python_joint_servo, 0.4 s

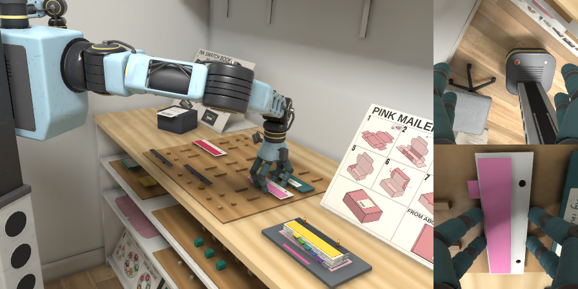R joints 93 92 -113 92 89 -69 34, 370 -544 22, 0 0 -100, 82 -57 0, 45, tips 19 -31 131, 19 30 131, -19 31 131, -19 -30 131. L joints 108 60 -93 116 -76 98 -33, 416 222 237, 0 0 -100, 0 -100 0, 112, tips 19 66 131, 19 -66 131, -19 -66 131, -19 66 131. Torso joints 673. Base. Camera -647 -794 538, 86 35 -36, 39 -92 4
right.servo_j([1.615, 1.613, -1.975, 1.597, 1.559, -1.211, 0.599])
right.gripper.move(0.045)
right.move_thumb(0.019, -0.031, 0.131)
right.move_index(0.019, 0.030, 0.131)
right.move_middle(-0.019, 0.031, 0.131)
right.move_ring(-0.019, -0.030, 0.131)
left.servo_j([1.891, 1.042, -1.623, 2.017, -1.327, 1.703, -0.584])
left.gripper.move(0.112)
left.move_thumb(0.019, 0.066, 0.131)
left.move_index(0.019, -0.066, 0.131)
left.move_middle(-0.019, -0.066, 0.131)
left.move_ring(-0.019, 0.066, 0.131)
torso.move(0.673)
base.move(0.000, 0.000, 0.000)

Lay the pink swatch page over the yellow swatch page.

right.servo_j([1.708, 1.728, -1.856, 1.679, 1.533, -1.425, 0.569])
right.gripper.move(0.030)
right.move_thumb(0.019, -0.028, 0.131)
right.move_index(0.019, 0.026, 0.131)
right.move_middle(-0.019, 0.026, 0.131)
right.move_ring(-0.019, -0.026, 0.131)
left.servo_j([1.891, 1.043, -1.622, 2.018, -1.327, 1.703, -0.583])
